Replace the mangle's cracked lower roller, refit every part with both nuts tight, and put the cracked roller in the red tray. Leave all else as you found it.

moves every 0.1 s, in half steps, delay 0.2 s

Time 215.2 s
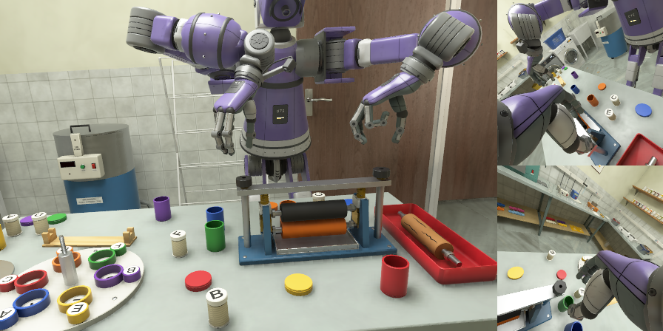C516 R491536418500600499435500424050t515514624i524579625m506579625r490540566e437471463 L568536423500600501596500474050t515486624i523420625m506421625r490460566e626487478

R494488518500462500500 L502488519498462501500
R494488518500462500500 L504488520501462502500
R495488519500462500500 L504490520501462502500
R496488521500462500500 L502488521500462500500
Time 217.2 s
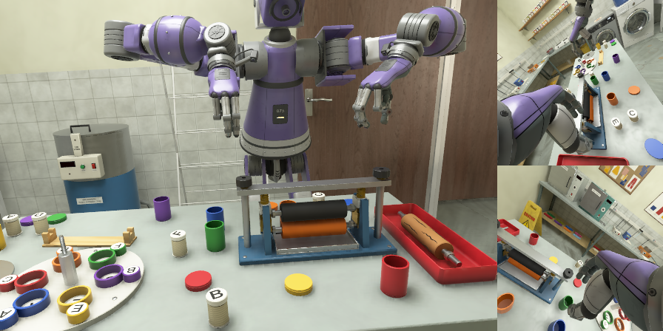C516 R487529433500600500505500400050t515514624i524579625m506579625r490540566e414475483 L570529438500600500588500547050t515486624i523420625m506421625r490460566e642483501

hold
hold
hold
hold
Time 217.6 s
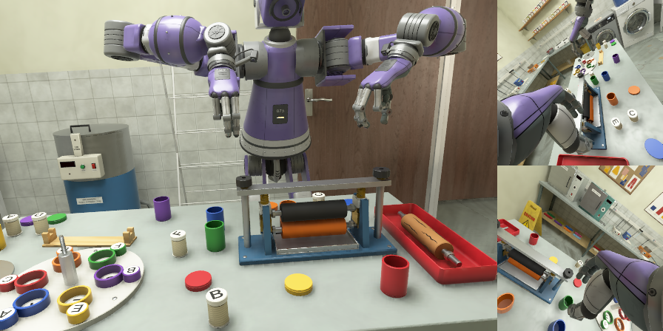C516 R487529433500600500505500400050t515514624i524579625m506579625r490540566e414475483 L570529438500600500588500547050t515486624i523420625m506421625r490460566e642483501

done
